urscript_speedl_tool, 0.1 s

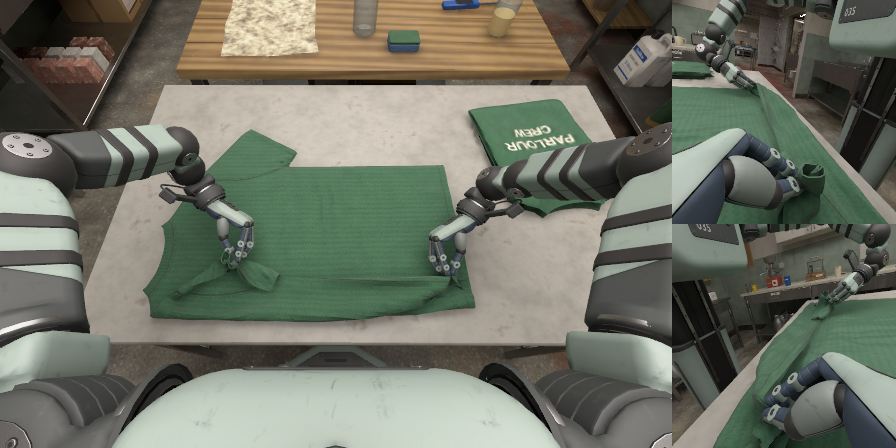R 225 594 206, 0 52 -86, -100 3 2, 0, tips 12 28 105, 18 40 105, 4 42 106, -11 39 102. L -202 578 231, 0 55 -83, -100 -4 -2, 0, tips 13 -32 105, 18 -44 106, 3 -41 106, -10 -39 103. Base. Head 0 62. Camera 641, 0 88 47, 100 0 0

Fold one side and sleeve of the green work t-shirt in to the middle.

speedl(in_tool([-0.039, 0.002, 0.007, 0.00, 0.08, 0.00]), a=5) # right
rq_move(255) # right
set_thumb([0.000, 0.000, 0.000]) # right
set_index([0.000, 0.000, 0.000]) # right
set_middle([0.000, 0.000, 0.000]) # right
set_ring([0.000, 0.000, 0.000]) # right
speedl(in_tool([-0.058, -0.006, 0.014, 0.00, 0.06, 0.01]), a=5) # left
rq_move(255) # left
set_thumb([0.000, 0.000, 0.000]) # left
set_index([0.000, 0.000, 0.000]) # left
set_middle([0.000, 0.000, 0.000]) # left
set_ring([0.000, 0.000, 0.000]) # left
set_base([0.000, 0.000, 0.00])
set_head([0.00, 0.00])
